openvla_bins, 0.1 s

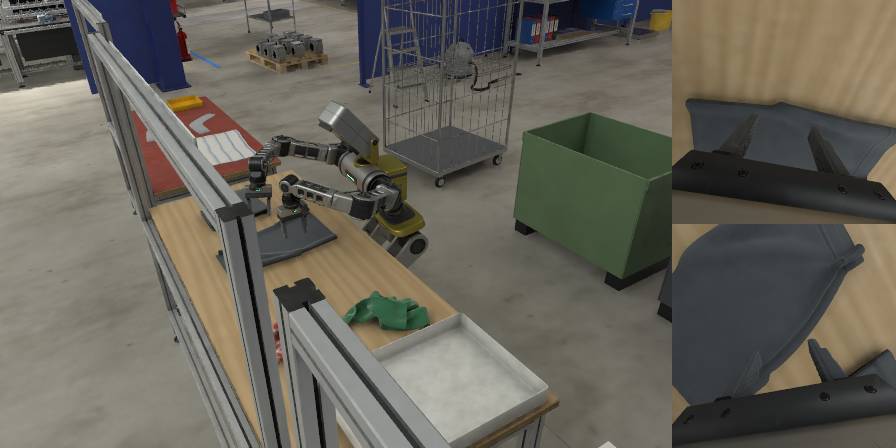R -320 -44 2211, 1 96 28, -99 5 -12, 65. L -160 33 2045, 6 86 51, -89 28 -37, 70. Base. Camera 1977, -6 -86 -51

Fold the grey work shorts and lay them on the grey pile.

135 128 132 134 116 120 158 126 131 131 128 128 128 162 128 128 128
